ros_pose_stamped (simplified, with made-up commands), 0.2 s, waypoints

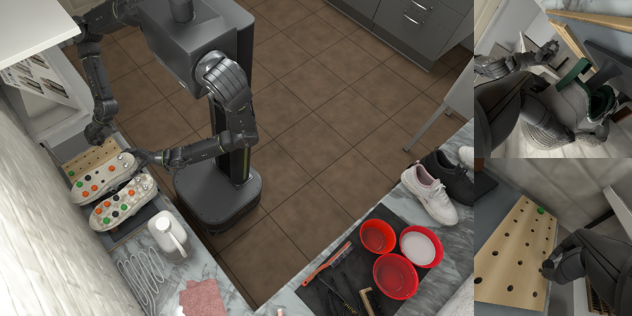R 418 -243 60, 0 0 -100, 96 -29 0, 7, tips 13 26 105, 13 54 105, 5 37 57, -8 34 51, -17 33 46. L 391 -25 128, 100 -3 7, 3 100 -1, 68, tips 14 7 104, 18 -71 106, 4 -76 106, -10 -77 103, -23 -76 92. Base. Camera 463 710 1271, -32 -37 -87, -76 65 0
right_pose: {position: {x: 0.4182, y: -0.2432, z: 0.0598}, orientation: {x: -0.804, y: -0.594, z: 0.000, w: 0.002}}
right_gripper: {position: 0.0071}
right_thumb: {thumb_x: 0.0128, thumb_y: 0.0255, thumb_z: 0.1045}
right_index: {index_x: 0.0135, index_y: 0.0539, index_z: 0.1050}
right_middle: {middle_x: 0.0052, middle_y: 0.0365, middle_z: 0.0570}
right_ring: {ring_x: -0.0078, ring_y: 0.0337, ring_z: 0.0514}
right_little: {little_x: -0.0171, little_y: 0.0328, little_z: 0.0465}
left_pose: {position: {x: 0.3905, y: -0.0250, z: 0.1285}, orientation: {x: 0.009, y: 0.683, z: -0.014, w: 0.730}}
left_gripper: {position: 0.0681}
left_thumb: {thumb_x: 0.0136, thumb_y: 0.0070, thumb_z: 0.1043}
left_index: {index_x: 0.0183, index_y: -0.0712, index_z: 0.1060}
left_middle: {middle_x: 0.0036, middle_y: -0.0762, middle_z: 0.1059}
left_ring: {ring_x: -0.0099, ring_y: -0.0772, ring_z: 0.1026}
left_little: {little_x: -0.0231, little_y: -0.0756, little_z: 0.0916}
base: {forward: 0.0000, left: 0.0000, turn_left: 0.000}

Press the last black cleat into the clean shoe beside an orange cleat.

right_pose: {position: {x: 0.4214, y: -0.2285, z: 0.1180}, orientation: {x: -0.791, y: -0.612, z: 0.000, w: 0.003}}
right_gripper: {position: 0.0000}
right_thumb: {thumb_x: 0.0144, thumb_y: 0.0379, thumb_z: 0.1010}
right_index: {index_x: 0.0149, index_y: 0.0427, index_z: 0.1015}
right_middle: {middle_x: 0.0052, middle_y: 0.0365, middle_z: 0.0540}
right_ring: {ring_x: -0.0088, ring_y: 0.0338, ring_z: 0.0494}
right_little: {little_x: -0.0171, little_y: 0.0328, little_z: 0.0445}
left_pose: {position: {x: 0.3909, y: -0.0251, z: 0.1287}, orientation: {x: 0.009, y: 0.683, z: -0.014, w: 0.730}}
left_gripper: {position: 0.0533}
left_thumb: {thumb_x: 0.0116, thumb_y: -0.0248, thumb_z: 0.1062}
left_index: {index_x: 0.0170, index_y: -0.0529, index_z: 0.1033}
left_middle: {middle_x: 0.0030, middle_y: -0.0660, middle_z: 0.1053}
left_ring: {ring_x: -0.0101, ring_y: -0.0723, ring_z: 0.1028}
left_little: {little_x: -0.0238, little_y: -0.0737, little_z: 0.0921}
base: {forward: 0.0000, left: -0.0001, turn_left: 0.000}
